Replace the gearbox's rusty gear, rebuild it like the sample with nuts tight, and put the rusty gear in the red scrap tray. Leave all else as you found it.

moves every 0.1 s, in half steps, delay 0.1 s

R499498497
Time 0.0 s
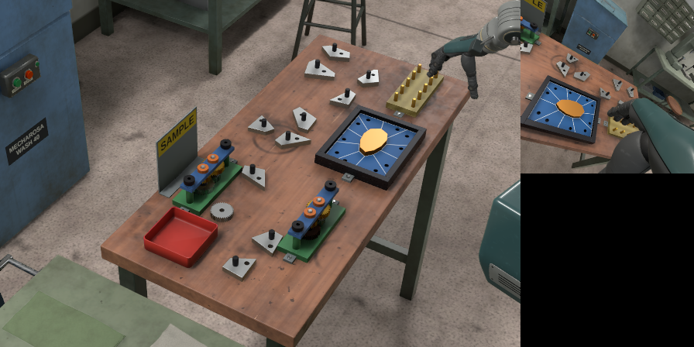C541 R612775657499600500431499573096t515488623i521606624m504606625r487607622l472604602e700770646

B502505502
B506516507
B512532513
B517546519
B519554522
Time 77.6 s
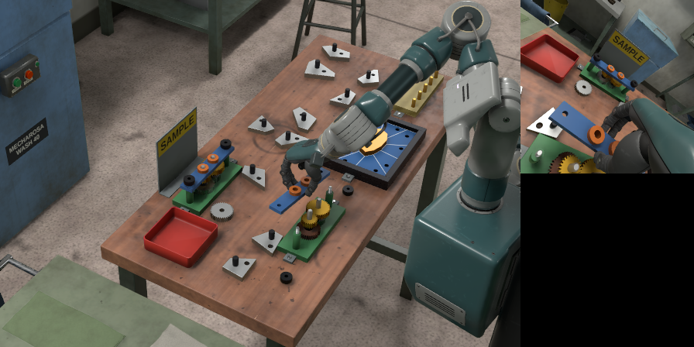C541 R523807603500600500422501562026t515527624i523569625m506568625r490543555l478542551e605730636

R437558531502528501500
R464578519502516501500
R485584505502508501500
R498574499
R502558497
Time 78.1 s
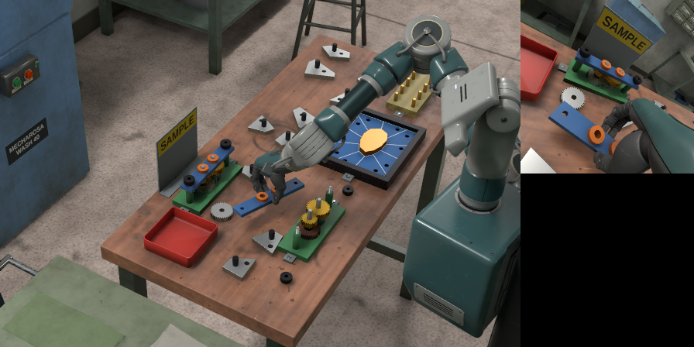C541 R509823610500600499435501576026t515527624i523569625m506568625r490543555l478542551e588739634

R502538497
R502526497
R499510497
R500504496
hold
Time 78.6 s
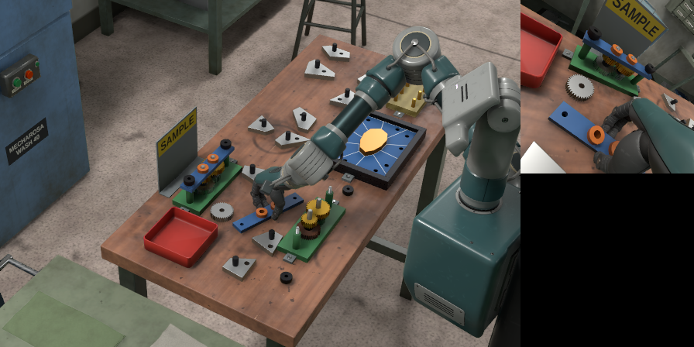C541 R509832610500600500436500577026t515527624i523568625m506568625r490543555l478542551e585745635

hold
R502506497t501519494i500490498m500492497
Rt500506499i500497500m500498500
Rt500499500i500501500m500501500
Rt500499500i500502500m500502500
Rt500499500i500503500m500503500
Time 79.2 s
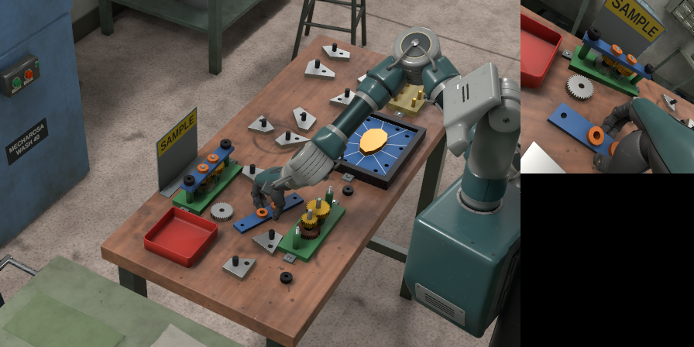C541 R509832610499600500436499577028t515525624i523568625m506568625r490543555l478542551e585745635

Rt501498500i500504500m500503500
Rt501494500i500507501m500506501r500499502l500499501
Rt501493500i501508501m500506501r500498504l500498504
Rt500493500i501509501m500507501r500498507l501497504
Rt500498500i501510501r500500505l501499505
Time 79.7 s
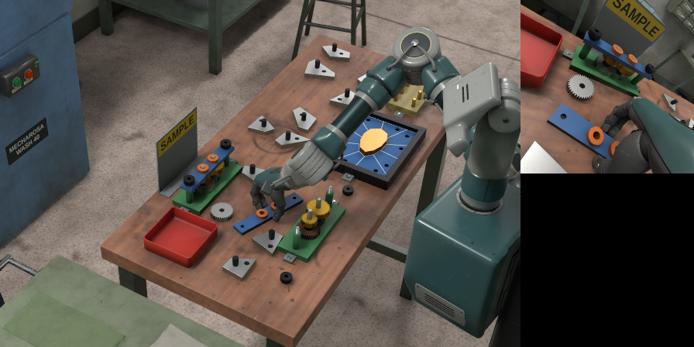C541 R509832610499600500436500577036t515520624i523571625m506572625r490542557l478541552e585745635

R501502498t500501500i501509501m501505501r500500503
R501492498m501504501r500500502l501499502
R501478498t500496500i501511500m501508501r500500502l500500502
R501452498t500491500i500510499m500510500r500500502l500500502e514468496
R502432497i500503500m500505500e521458496
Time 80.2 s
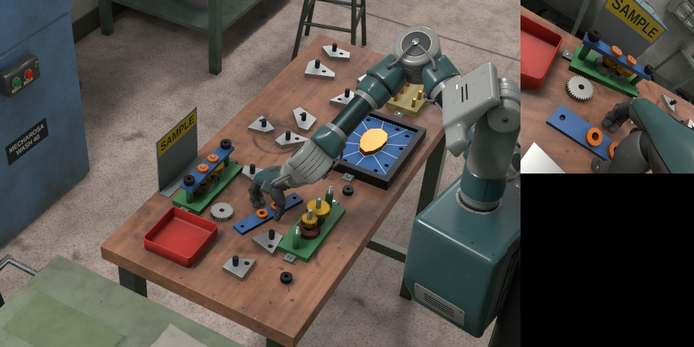C541 R509831610500600500436500577048t515518624i524583626m507580626r490541564l479539558e586744635

R510412494500496500500i499497500m500500499r500499501l500500501e536450498
R524408491500490500500r500499501e550450501
R551420483500480500500
R577444475500472500500i500499500
R594472468500466500500
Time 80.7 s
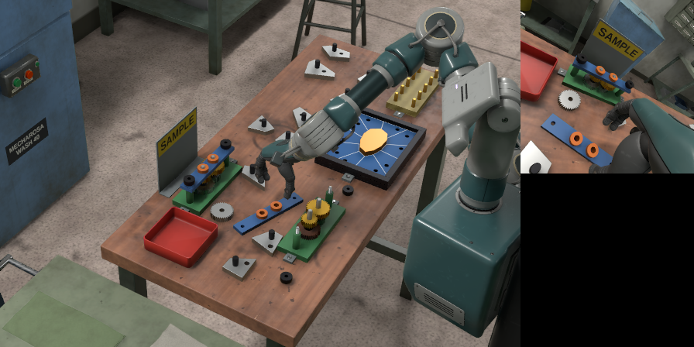C541 R516810608500600500429500570059t515510624i523584625m507584625r490540566l478539559e601731636

R596494469500464500500
R580524472498470499500
R558544480498478499500e548530516
R529556486
R509554492501496498500t500504500i500497500m500497500
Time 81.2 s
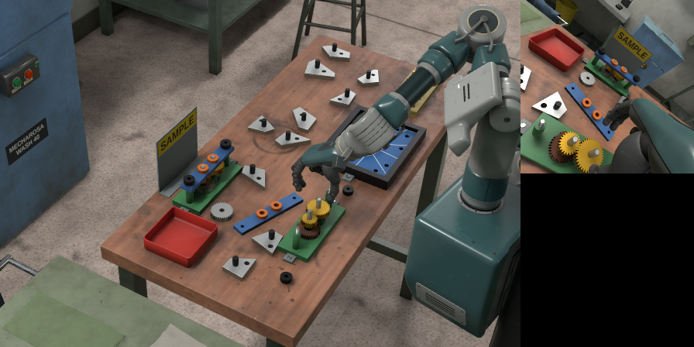C541 R535812603500600500414500552059t515510624i523584625m507584625r490540566l478539559e617735640

R500542496t500509500i500491500m500491500
R501528498t500503500i500496500m500495500
R503514499t500507500i500497500
Rt500514498i500494499m499495499r500500497l501501498
R499500497t501522496i499490499m499491498
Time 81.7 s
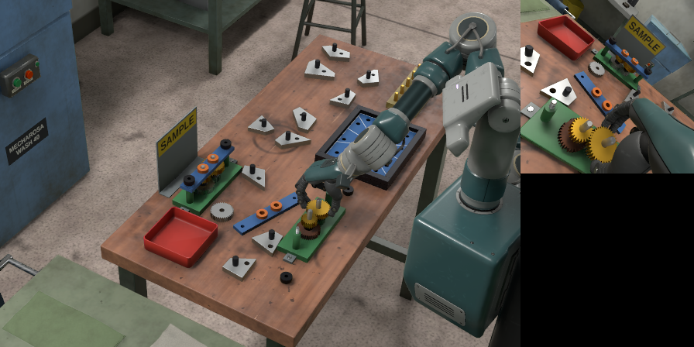C541 R536821603500600500413500550047t515516624i523578625m507578625r490540566l478539559e614740642

Ri499490499m499490498r500500497l501501497
Rt501520496i499489499m500489498r500500497
Ri499489498l500500498
R501496498t501521495r500500497l500500498
R501484498l500500498
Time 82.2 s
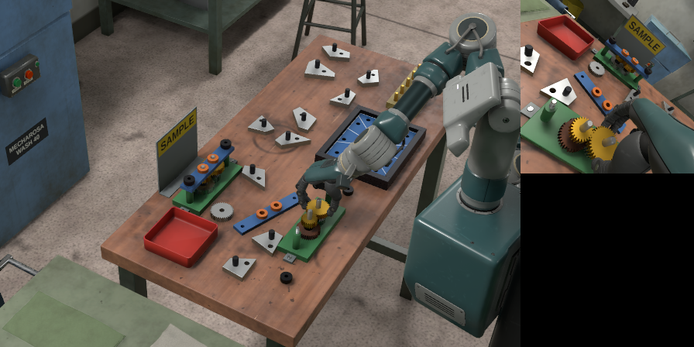C541 R536821603500600500413500550042t515519624i524576626m506576625r490540561l479540556e614740642

R499468497r500501497l500501498
R499446497
R499434506r500501498l500501498e534466489
R498438536e555476492
R497456570r499501499l500501498e567496499
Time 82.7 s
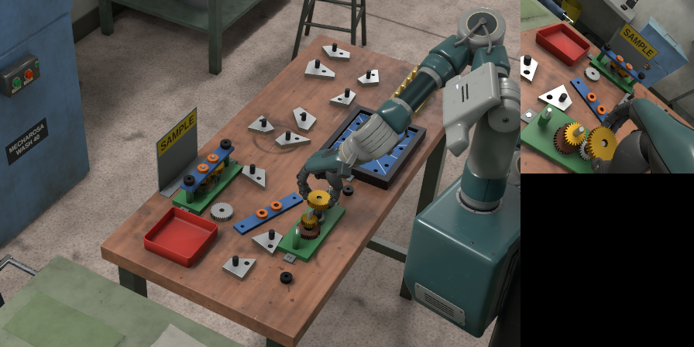C541 R536813603501600500413501550042t515519624i524576625m506576625r490541558l478541553e618735641

R498480596e570520506
R499498607e565544512
R499522607501500503500t502521495r500501499e552558514
R498544596e533554512
R500570569502500501500e515558513
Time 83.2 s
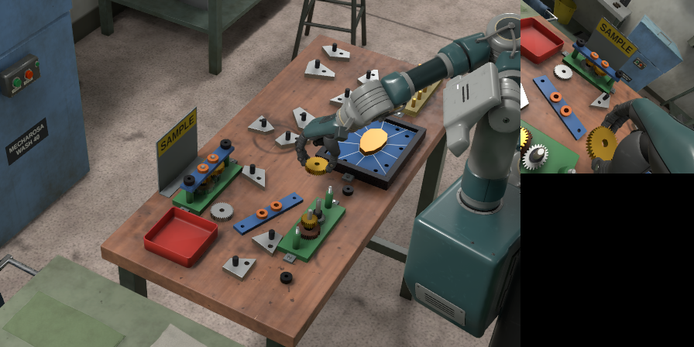C541 R536809626500600499413501550042t515519624i524576625m506576625r490542556l478542551e634741642

R500588541e501562514
R500586516
R501570503
R501548494
R502532497
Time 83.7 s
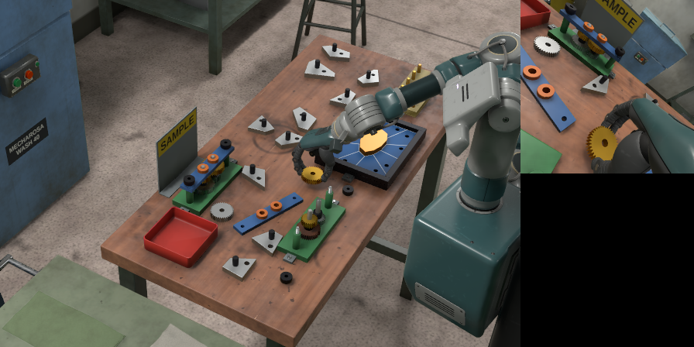C541 R535828637500600500413500550042t515519624i524576625m506576625r490543556l478542551e634754645

R499514497
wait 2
Rt501520495
Rt500510499i499495500m500495499
Rt500499500i500501500m500500501
Rm500501500
Rt500499500i500502500m500502500
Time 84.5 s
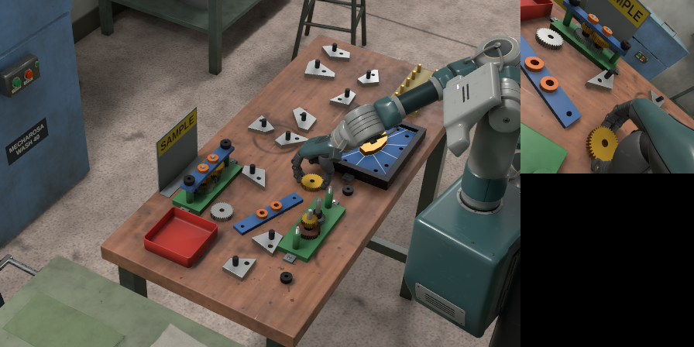C541 R535832637500600500413500550044t515518624i524577626m506577626r490543556l478542551e633756645

Rt500499500i500502500m500502500
Rt500497500i500503500m500503500
Rt500492500i500506500m500508500r500499502l500499501
Rt500494500m500509500r500498506l501498505
Ri500503500m500508500r500499505l500498504
Rm500505500r500499503l501498506
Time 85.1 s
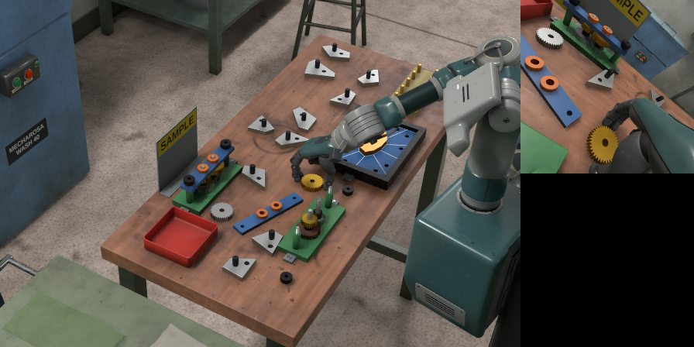C541 R535832637500600500413500550059t515511624i524583626m506585625r490541560l478540554e633756645

R501492498r500500502
R501480498t500502500m500503500r500499505l501499504
R500460496t500506500i500495500m500494500l500500502
R498442492m500488500
R496426479i500495500m500488500
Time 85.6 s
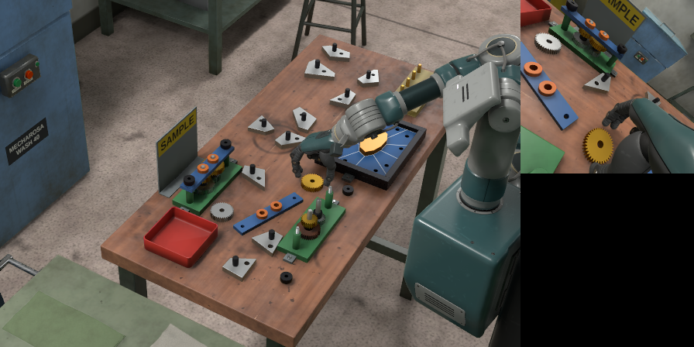C541 R536827637500600500413500550054t515514624i524581626m506585625r490540566l479539559e634754645

R494414462t500504500i500495500m500495500e502460492
R494418439t500501500i500499500m500501500e489456491
R491436419t500506500i500497500m500498500r500500499l500500499e472460493
R489460402t500501500m500498500r500501500l501500500e456466496
R487480394t500504500i500496500e440468496
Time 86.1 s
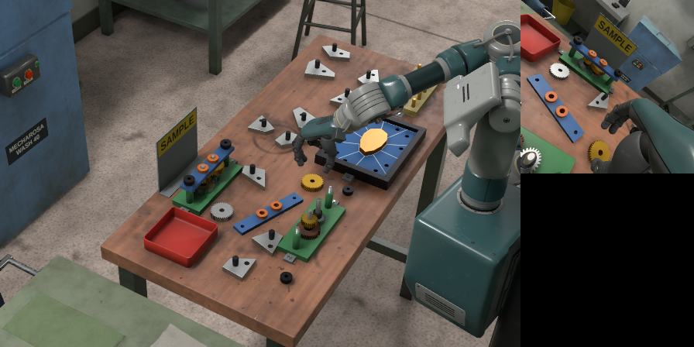C541 R534809624500600500414500550042t515519624i524576626m506576625r490540566l478539559e632745643

R487492389t500499500i500500499r500500501e428470493
R487498389i500501500e416472489
R490512400
R494534418499500497500
R498550448
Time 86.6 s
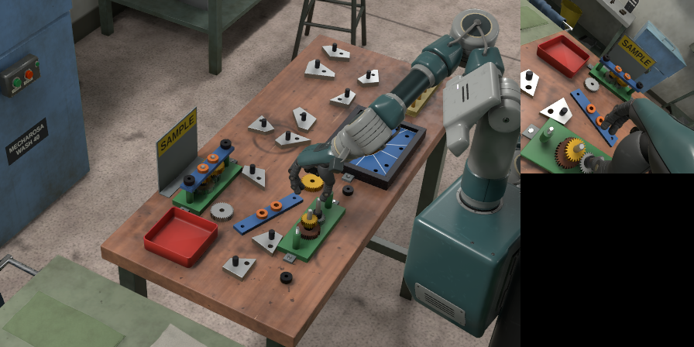C541 R531809598500600500413500550042t515519624i524575626m506575625r490540566l479539560e613738641

R498556476i500499500
R501550494t500506500i500493500m500494500
R501538498t500512500i500488500m500489500
R501522498t500505500i500495500m500495500
Rt500504499i500498499m500499499r500500499l500500499
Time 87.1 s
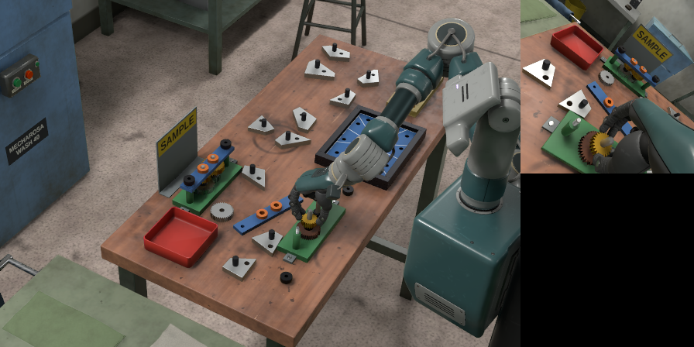C541 R531821593500600500414500550028t515525625i524568626m506568625r490540566l479539560e603743641

R502504497500500500500t501511497i499496498m500498498r500500497l500500498
Rt502516496i499493498m500494498l500500497
Rr500500497
R499498497t501515496i499492498m500493498r500500497l501501497
R498486499i499491498r500500497
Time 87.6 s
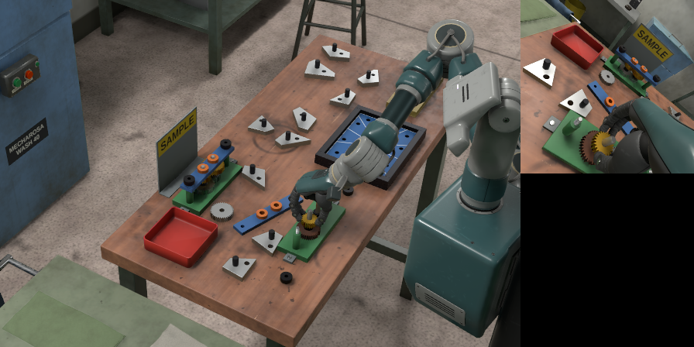C541 R531821593500600500414500550026t515527624i524568625m506568624r490540563l479539557e603744641

R498470499r500500497l501501498e512476495
R498446499i499492498r500500497l500500498
R499436506t502513497i499493499m499494499l500500498
R495442534t502515496i499492498r500501497l500500498
R487458566l500501498
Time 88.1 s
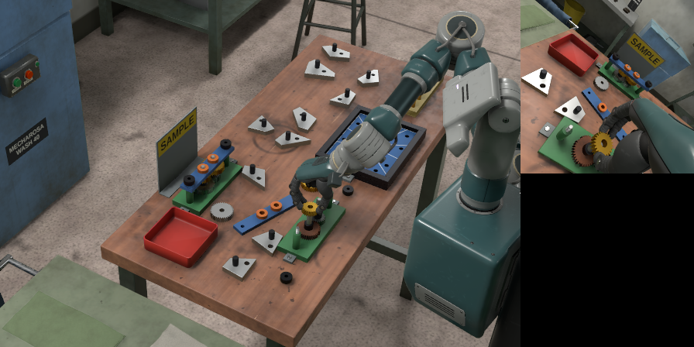C541 R530810596500600500414500550026t515527624i524567625m506568625r490540558l479540553e609737640

R484478592t501514497i499492498
R482492605t501512497i499493498r499501499
R480498611t501514496i499492498l500501499e552520509
R480500611t502516496m500493498r499502499e542520508
R480502611501500503500t502517496i498491498e529520505
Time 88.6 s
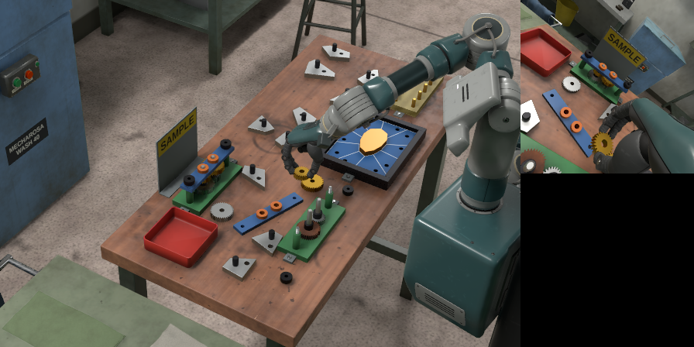C541 R526807619501600499414501550026t515527624i524567625m506568625r490542556l478541551e620741643

R481508609e522520506
R482524605m500492497
R484544592
R490570570
R494586547
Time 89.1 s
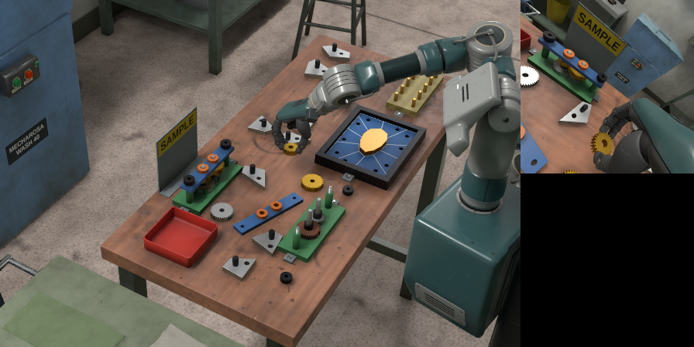C541 R522813646500600499413501550025t515527624i523567625m506568625r490543556l478542550e624746644

R497584521
R498568503502500501500
R500546496e489518503
R501530494e490510501
R500514496
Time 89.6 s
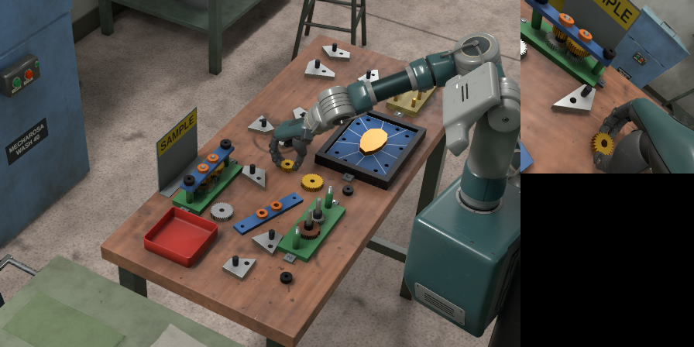C541 R521831651500600499413500550025t515527624i523567625m506568625r490543556l478542550e621755646

hold
hold
Rt501512497i500494499m500495499
Rt500503500i500498500m500498500
Rt500499500i500501500m500501500
Rt500499500i499501500m500501500
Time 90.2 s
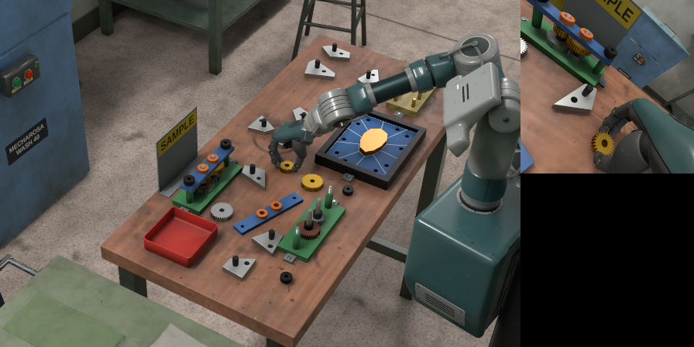C541 R521832651500600500413500550027t515526625i524567626m506568625r490543556l478542550e620755646

Rt500499500i500502500m500502500
Rt500498500i500503500m500503500
Rt500493500i500507500m500507500r500499502l500499501
Ri500508500r500498504l500499503
Rt500496500i500508500r500499503l501498506
